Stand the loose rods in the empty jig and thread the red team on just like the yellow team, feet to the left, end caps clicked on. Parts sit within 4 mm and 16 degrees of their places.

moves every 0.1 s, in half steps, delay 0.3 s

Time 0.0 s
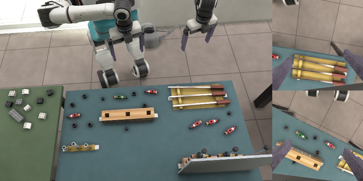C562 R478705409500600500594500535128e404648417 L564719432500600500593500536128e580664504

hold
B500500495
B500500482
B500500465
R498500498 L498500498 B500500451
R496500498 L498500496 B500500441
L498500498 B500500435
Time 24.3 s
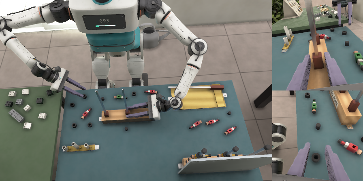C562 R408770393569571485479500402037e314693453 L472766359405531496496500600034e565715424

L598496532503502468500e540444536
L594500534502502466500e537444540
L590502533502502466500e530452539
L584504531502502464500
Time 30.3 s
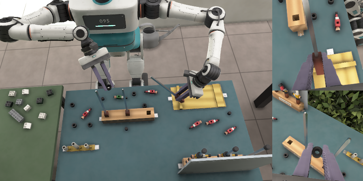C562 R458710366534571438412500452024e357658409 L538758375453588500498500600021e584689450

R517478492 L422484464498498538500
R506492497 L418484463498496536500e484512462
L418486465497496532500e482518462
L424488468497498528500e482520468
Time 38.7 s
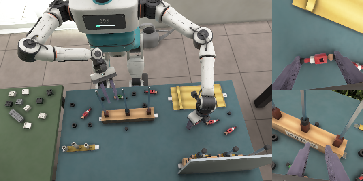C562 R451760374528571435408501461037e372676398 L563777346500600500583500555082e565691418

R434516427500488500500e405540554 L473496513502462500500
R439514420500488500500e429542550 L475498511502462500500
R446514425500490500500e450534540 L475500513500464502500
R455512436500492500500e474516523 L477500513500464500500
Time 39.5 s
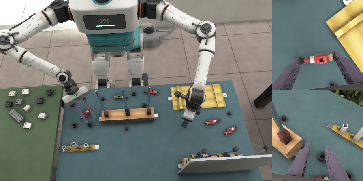C562 R422767349538571441416501446037e335686417 L552775352500600500541500591082e568686422

R500500500498498500500 L479500512500464500500
L477500513500464500500
L477498511500462500500
L477498511500462500500
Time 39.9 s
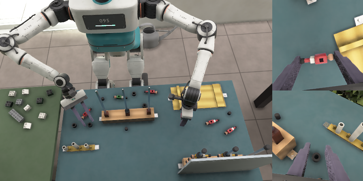C562 R420770346539571441416501446037e334690417 L547775354500600500513500599082e569685423

L477500511500462500500
L477500513500462500500
L475500513500464502500
L475500513500464502500
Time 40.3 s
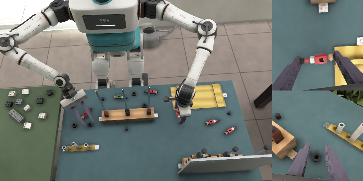C562 R420770346539571441416501446037e334690418 L542774357500600500484500599082e569684423

L471500511500462500500
L471500511500462500500
L471502509500466500500e493488495
L471506507500470500500e491492491
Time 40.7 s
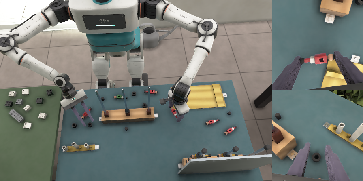C562 R420770346539571441416501446037e334690418 L536775360500600500457500590082e569683423

L474510503502478500500
L482512498502486502500
L490508497
L496502498498498500500
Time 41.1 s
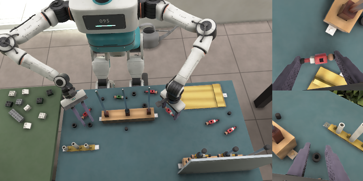C562 R420770346539571441416501446037e334690418 L530775362500600500436500577082e568682422

hold
hold
R498526498500502502500 L502512500
R496548498 L504522502502502500500
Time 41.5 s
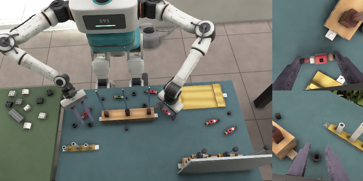C562 R420770346539571441416501446037e334690418 L528777361500600500432500573082e567683420

R498550498 L502526500
R500540500500500500463 L500522500500500500510
R500524500 L500516500
R500510500
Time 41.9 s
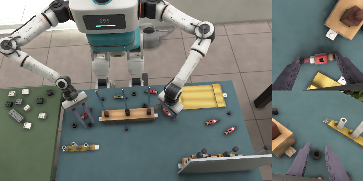C562 R420775346538571441416500446037e335694417 L528779361500600500433500574082e566684420

L500502500
hold
hold
R500494500e500488498 L500496500
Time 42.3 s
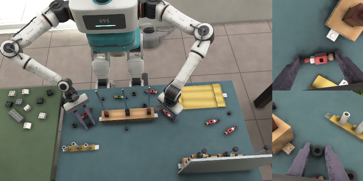C562 R420781346538571441416500446029e336698417 L528783361500600500433500574092e566685419

R500472500e500476498 L500478500
R504446502e492460503 L500462500496500504500
R509422505500496500500 L500466498489500513500
R515406506500494500500 L500480498482500520500
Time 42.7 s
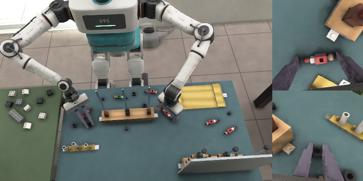C562 R420780346538571441416500446022e336697417 L528782361500600500433500574092e566685419

R519400508502492500500e497426508 L500486500478500522500
R521400510500492500500e505422508 L498486498476500525503
R521400510500492500500e505428512 L496488498476500525500
R521400510500490502500 L496490498476500525500
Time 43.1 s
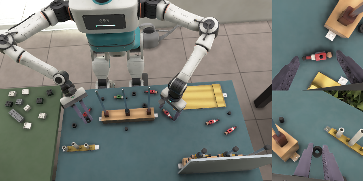C562 R422762347540571442417500444022e334687418 L528776361489599491433500574092e572684426

R521400510500490500500 L498488496478500524500
R521400510502490500500 L498488496478500524500
R519400508502490500500 L496490498480500522500
R521400510500490500500e506456517 L496490498484500518500
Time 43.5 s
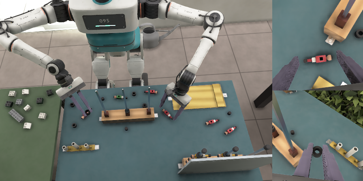C562 R427739349543571444422499438022e335671420 L528773361471592474433500574095e580687440

R521400510500492500500 L498492496487500513500
R521400510500492500500 L498492496491500511500
R523402510500492500500 L498496498495498507500
R527408511500492500500
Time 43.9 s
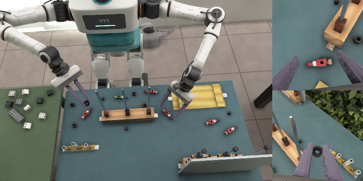C562 R431717351547571448426500432022e335661424 L527770360458582462433500574095e584690450

R540432518500492500500 L500500500500500500500
R551458521500494498500e530470495
R545488511
R532510501500498500500 L500500500
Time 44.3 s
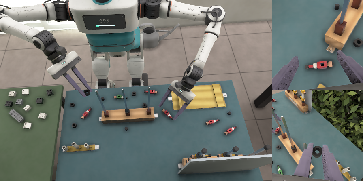C562 R437696354550571451431500428022e338654426 L527770360455579458432500573095e585691453

R516514496
hold
R500500500
hold
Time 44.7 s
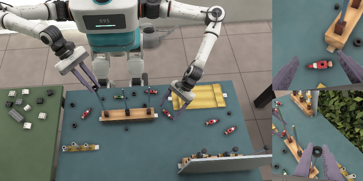C562 R446694356552571453433500426022e345650423 L527770360455579459432500574095e585691453

R500502500 L500504500
R498510502 L500526502
R496518504500500498500 L500548502500502500500
R496522502 L500550502
R498526500 L500542502500500500460
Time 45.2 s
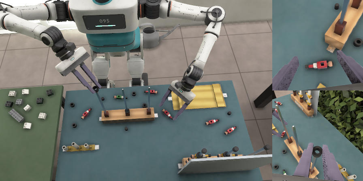C562 R446694356552571453433500426022e345650423 L527770360455579459432500574095e585691453

R500542502 L502526502500500500460
R500560500 L500510500500500500460
R498586500
R498602500502500502500e504522481 L500500498500500500460
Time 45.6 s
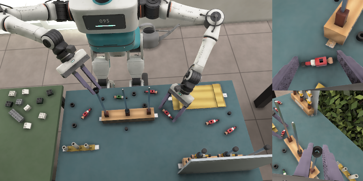C562 R446699356553571452433500426022e343652423 L527780360454579459433500574095e584693450

R500610502e510524477 L500500498500500500490
R500610502502500504500e511530473 L500496500500500500490
R498612502504500504500e511540469 L496474502500500500490
R500612504e511552467 L490448503500498500500
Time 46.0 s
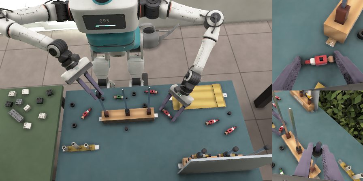C562 R446714356553570452433500426022e343656420 L527781360454579459433500574082e584694449

R500610502e509558469 L477430511500492500500
R500608502e509564471 L464420518500488500500
R498598502502500502500e509566475 L452418523500484500500
R500586502e506558481 L448422526502482500500
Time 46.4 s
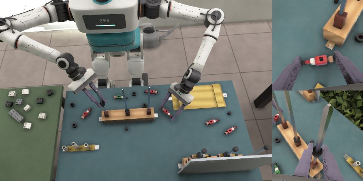C562 R446736356552571453433500426022e345664414 L526775360455579458432500574082e584692451

R500568502 L450426523502482502500
R500550502 L456434521500484502500
R500522502500500500500 L464446518500486500500
R500504504500500498500 L473460513500490500500
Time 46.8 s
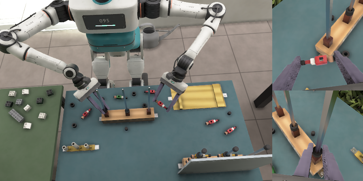C562 R446755356552571453433500426022e346677409 L516758366460579453424501565082e586689457

L487480505500494502500
R502502502
hold
hold
